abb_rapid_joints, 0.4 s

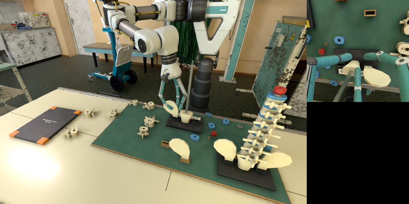R joints 89 46 -101 101 -86 70 -6, 481 -96 886, -4 20 -98, -52 -84 -15, 29, tips 0 -21 200, 18 11 200, -18 10 199. Torso joints 370. Base. Camera 1051 3 1253, -80 -29 -52, -34 94 -1
MoveAbsJ [89.1,45.9,-100.8,100.8,-85.7,69.9,-5.8], vmax, fine, tool0;
g_MoveTo 29.4;
Set_thumb [0.0,-21.1,199.5];
Set_index [18.4,10.7,199.6];
Set_middle [-18.2,10.2,199.3];
Set_torso [369.7];
Set_base [0.0,0.0,0.0];

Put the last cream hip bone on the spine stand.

MoveAbsJ [87.3,31.3,-98.7,74.4,-80.3,70.0,-20.5], vmax, fine, tool0;
g_MoveTo 30.2;
Set_thumb [0.0,-21.5,199.5];
Set_index [18.9,11.1,199.5];
Set_middle [-18.6,10.3,199.2];
Set_torso [370.7];
Set_base [0.0,0.1,0.0];
